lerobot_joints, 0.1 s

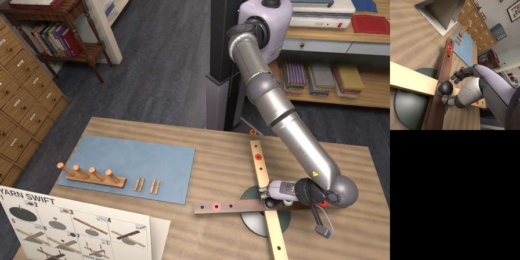R joints 104 39 43 40 -74 -106 143, 500 -442 110, 0 1 -100, -89 -46 0, 40, tips 12 13 104, 20 66 105, 5 65 105, -9 34 55. Torso joints 775. Base. Camera 507 -710 756, -46 33 -83, 63 77 -5
{"j1.pos": 103.7, "j2.pos": 39.1, "j3.pos": 43.2, "j4.pos": 39.7, "j5.pos": -74.4, "j6.pos": -105.9, "j7.pos": 143.5, "grip.pos": 50, "thumb_x.pos": 11.9, "thumb_y.pos": 13.1, "thumb_z.pos": 104.0, "index_x.pos": 20.1, "index_y.pos": 65.7, "index_z.pos": 105.4, "middle_x.pos": 5.2, "middle_y.pos": 65.5, "middle_z.pos": 105.3, "ring_x.pos": -8.6, "ring_y.pos": 34.0, "ring_z.pos": 55.2, "t1.pos": 775.4, "forward.pos": 0.0, "left.pos": 0.0, "turn_left.pos": 0.0}

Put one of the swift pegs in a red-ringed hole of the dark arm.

{"j1.pos": 107.9, "j2.pos": 39.1, "j3.pos": 42.2, "j4.pos": 40.2, "j5.pos": -74.6, "j6.pos": -109.1, "j7.pos": 142.4, "grip.pos": 50, "thumb_x.pos": 12.0, "thumb_y.pos": 13.1, "thumb_z.pos": 104.0, "index_x.pos": 20.2, "index_y.pos": 66.4, "index_z.pos": 104.7, "middle_x.pos": 5.1, "middle_y.pos": 65.2, "middle_z.pos": 105.3, "ring_x.pos": -8.5, "ring_y.pos": 34.2, "ring_z.pos": 54.7, "t1.pos": 775.4, "forward.pos": 0.0, "left.pos": -0.1, "turn_left.pos": 0.0}
